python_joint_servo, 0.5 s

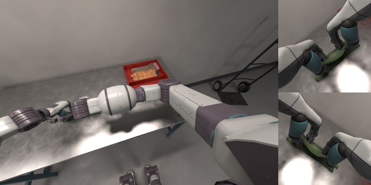R joints 73 10 -89 106 18 -86 85, 538 245 40, 0 8 -100, 98 18 1, 9, tips 22 42 153, 30 71 154, 6 73 154. L joints 73 81 -88 121 37 -34 54, 538 355 38, -1 -8 -100, -97 22 -1, 15, tips 23 -39 153, 30 -74 154, 6 -77 155. Torso joints 512. Base. Head -14 54. Camera 161 -19 673, 56 -14 -81, -25 -97 0
right.servo_j([1.272, 0.169, -1.552, 1.847, 0.310, -1.504, 1.491])
right.gripper.move(0.009)
right.move_thumb(0.022, 0.042, 0.153)
right.move_index(0.030, 0.071, 0.154)
right.move_middle(0.006, 0.073, 0.154)
left.servo_j([1.267, 1.413, -1.539, 2.118, 0.640, -0.595, 0.947])
left.gripper.move(0.015)
left.move_thumb(0.023, -0.039, 0.153)
left.move_index(0.030, -0.074, 0.154)
left.move_middle(0.006, -0.077, 0.155)
torso.move(0.512)
base.move(0.000, 0.000, 0.000)
head.move(-0.250, 0.951)

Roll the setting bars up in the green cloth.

right.servo_j([1.283, 0.169, -1.560, 1.849, 0.319, -1.507, 1.497])
right.gripper.move(0.005)
right.move_thumb(0.021, 0.045, 0.152)
right.move_index(0.030, 0.070, 0.153)
right.move_middle(0.006, 0.072, 0.154)
left.servo_j([1.271, 1.416, -1.536, 2.122, 0.653, -0.601, 0.938])
left.gripper.move(0.000)
left.move_thumb(0.022, -0.045, 0.152)
left.move_index(0.030, -0.073, 0.153)
left.move_middle(0.006, -0.074, 0.154)
head.move(-0.248, 0.951)
